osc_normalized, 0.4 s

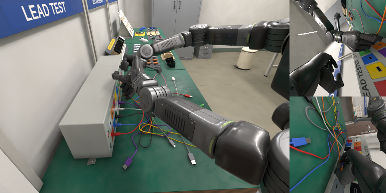R 641 -260 31, 57 1 -82, -2 100 0, 0, tips 21 51 97, 18 59 109, 6 46 63, -10 43 55, -22 42 50. L 656 -186 207, 89 -46 2, 45 86 -22, 10, tips 18 -29 106, 17 -65 108, 6 -43 74, -10 -41 66, -22 -39 60. Base. Camera 572 330 431, -3 -83 -56, -100 5 -2

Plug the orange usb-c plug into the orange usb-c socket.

[-0.031, -0.004, -0.014, 0.004, 0.107, 0.002, 1.00, -0.010, -0.065, 0.053, -0.017, 0.049, 0.067, 0.000, 0.000, -0.006, -0.003, 0.004, -0.001, 0.002, 0.006, -0.005, -0.002, 0.004, 0.002, 0.000, 0.000, 0.000, 0.80, 0.000, 0.000, 0.000, 0.000, 0.000, 0.000, 0.000, 0.000, 0.000, 0.000, 0.000, 0.000, 0.000, 0.000, 0.000, -0.001, 0.000, 0.001]
